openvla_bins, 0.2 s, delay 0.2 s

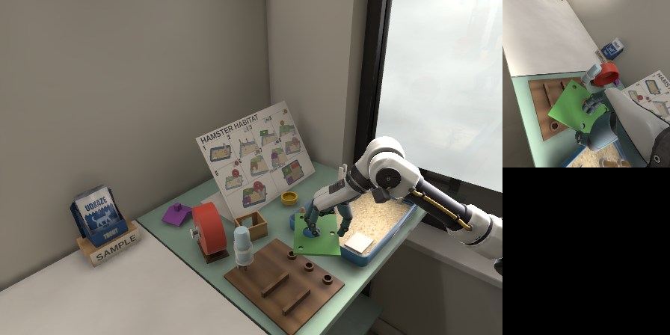R 184 152 795, 7 86 50, -98 -2 18, 38, tips 14 20 124, 24 72 125, 7 73 125, -10 42 56, -22 41 52. Base. Camera 689, -7 -86 -50

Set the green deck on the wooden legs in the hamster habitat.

129 128 128 129 128 128 61 129 128 129 128 128 128 128 128 128 128 128 128 128 128 128 128 128 128
